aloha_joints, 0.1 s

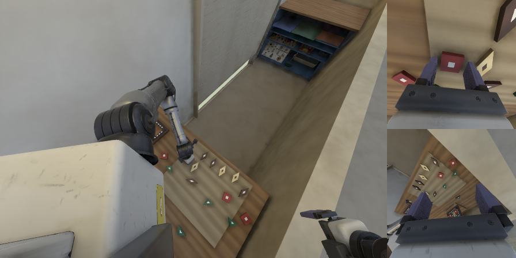R joints 84 29 -79 107 88 -99 78, 480 -80 1244, 0 0 -100, 0 -100 0, 94. L joints 15 63 -86 124 21 -63 -67, 161 285 856, 0 0 -100, 57 -82 0, 57. Torso joints 537. Base. Camera 170 63 1667, 8 46 -88, 99 -16 0
[0.261, 1.095, -1.502, 2.157, 0.362, -1.102, -1.173, 0.61, 1.472, 0.504, -1.383, 1.875, 1.529, -1.730, 1.360, 1.00, 0.537, 0.000, 0.000, 0.000]

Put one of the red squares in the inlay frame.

[0.257, 1.085, -1.504, 2.133, 0.358, -1.088, -1.175, 0.61, 1.472, 0.504, -1.383, 1.875, 1.529, -1.730, 1.360, 1.00, 0.537, 0.000, 0.000, 0.000]
